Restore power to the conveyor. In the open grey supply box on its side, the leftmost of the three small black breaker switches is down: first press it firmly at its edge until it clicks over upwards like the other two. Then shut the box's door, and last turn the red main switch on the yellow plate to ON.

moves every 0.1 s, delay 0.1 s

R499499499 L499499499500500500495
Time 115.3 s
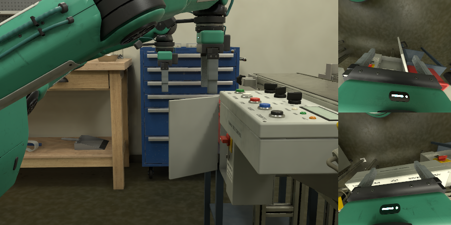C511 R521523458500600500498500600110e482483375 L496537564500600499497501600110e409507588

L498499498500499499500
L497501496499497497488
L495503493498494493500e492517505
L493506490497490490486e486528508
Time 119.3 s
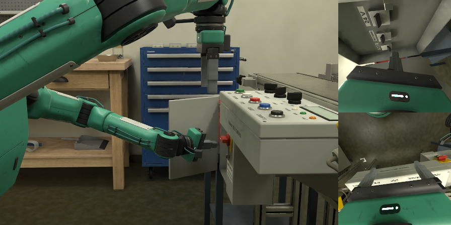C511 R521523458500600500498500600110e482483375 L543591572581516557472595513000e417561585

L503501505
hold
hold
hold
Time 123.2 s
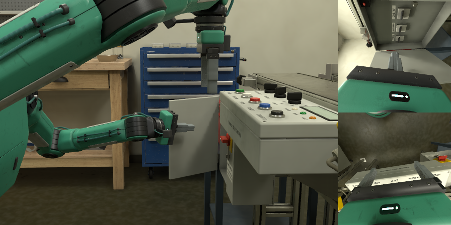C511 R521523458500600500498500600110e482483375 L518572564588512545482598510000e390588575

L448484488498517498500e429509478
L450485496498517498500e430502477
L454485505498516498500e434488482
L464488521498513498500e443466495
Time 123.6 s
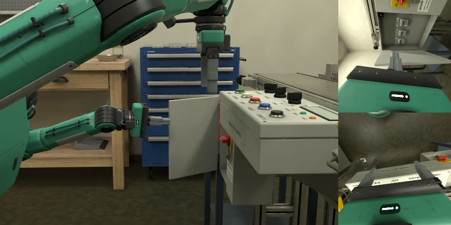C511 R521523458500600500498500600110e482483375 L497566561597510523487599510000e361589569

L475490535498509499500e457452506
L491492540498506499500e479455514
L506494536498504499500e500464519
L523496528e520480522
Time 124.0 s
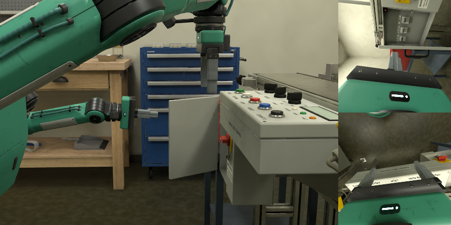C511 R521523458500600500498500600110e482483375 L489562576599509511490599508000e343572570

L533497519500501500500e534495520
L534498505e537509514
L529498491e534516508
L524498478500499499500e531523502
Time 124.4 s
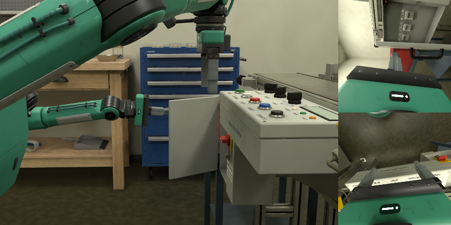C511 R521523458500600500498500600110e482483375 L502561581599509509490599508000e354567578

L522497469e531525499
L525498463499500500500e536525499
L530498461498501500500
L535498464499502500500
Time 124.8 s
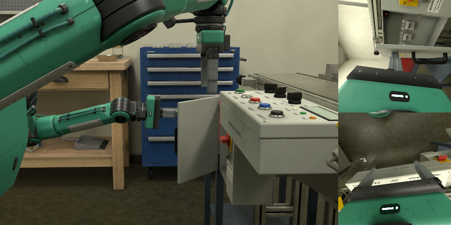C511 R521523458500600500498500600110e482483375 L513561568599509509490599507000e367577578

L539498468499503500500
L540499474
L539499479499502500500
L535499485499502500500e539503498
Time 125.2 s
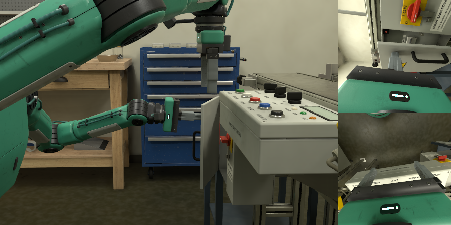C511 R521523458500600500498500600110e482483375 L530561556599509506491599506000e388583578

L531499490499502500500e533500498
L526499495499502500500e527500497
L522499497e522501496
L517500498e517500497
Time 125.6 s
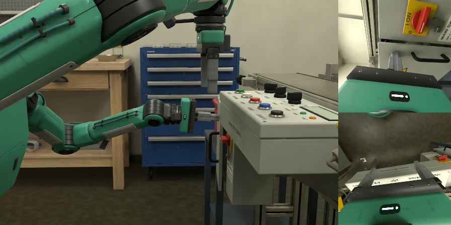C511 R521523458500600500498500600110e482483375 L543561552600509503491599504000e403585577

L513499498500501500500
L507499498
hold
hold
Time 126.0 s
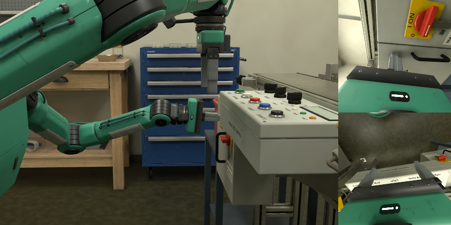C511 R521523458500600500498500600110e482483375 L548561552600509502491599504000e408584576

hold
L492499498500500500510
L483500496499500501523
L470502491499500502500
L463504485499500502509e472501503
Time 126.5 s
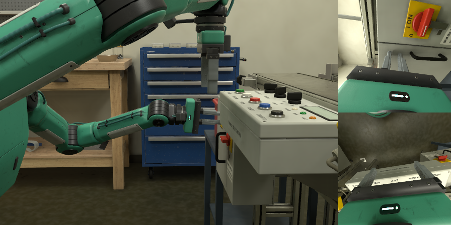C511 R522523458500600500498500600110e482483375 L545562551600510502490599504023e405584576

L468510476499500500500
L480515467498500497500
L492521460498500494500
L500521459498499492500
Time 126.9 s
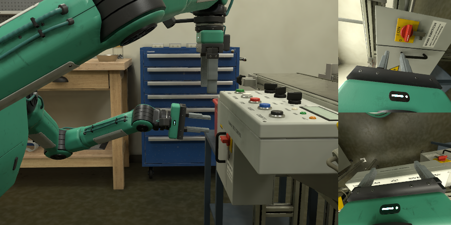C511 R521523458500600500498500600110e482483375 L532566542599510502490599502032e396591573

L503517467499500493500e505542457
L502510478500500495503e502524472
L500505489e501510487
Le501504495
